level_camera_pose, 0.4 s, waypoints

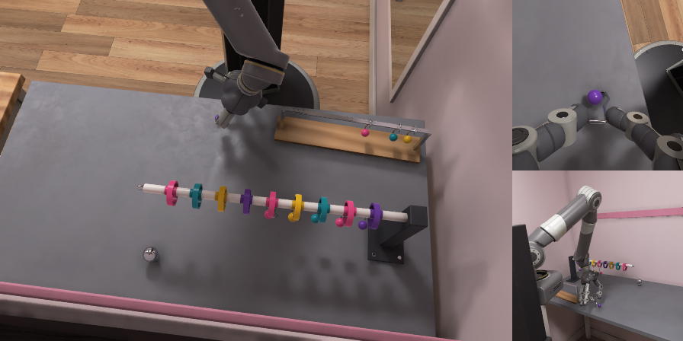R -87 912 555, -38 91 15, 37 0 93, 17, tips 0 -22 176, 30 105 172, 0 19 178, -30 95 176. Base. Camera 1784, 0 92 38, 100 0 0
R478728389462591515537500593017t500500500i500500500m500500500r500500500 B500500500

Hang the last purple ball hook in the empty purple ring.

R485734386463592515537500593000t500508497i500503498m500487495 B501500500
